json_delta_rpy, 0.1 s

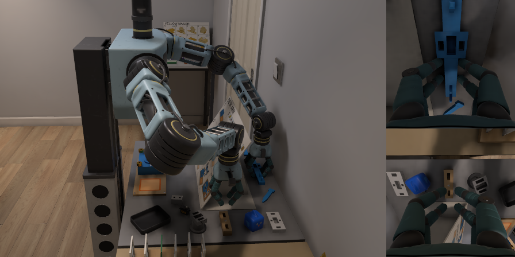R 304 -259 913, 0 1 -100, -100 0 0, 13, tips 18 -14 131, 19 15 131, -19 15 131, -19 -15 131. L 485 35 816, -1 0 -100, 100 0 -1, 27, tips 18 21 131, 19 -22 131, -19 -22 131, -19 21 131. Base. Camera 130 -1139 1572, 7 90 -43, 100 -7 2

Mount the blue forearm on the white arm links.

{"right": {"grip": 0.12}, "left": {"grip": 0.16, "thumb": {"thumb_x": 0.0, "thumb_y": -1.5, "thumb_z": 0.0}, "index": {"index_x": 0.0, "index_y": 1.4, "index_z": 0.0}, "middle": {"middle_x": 0.0, "middle_y": 1.4, "middle_z": 0.0}, "ring": {"ring_x": 0.0, "ring_y": -1.7, "ring_z": 0.0}}}
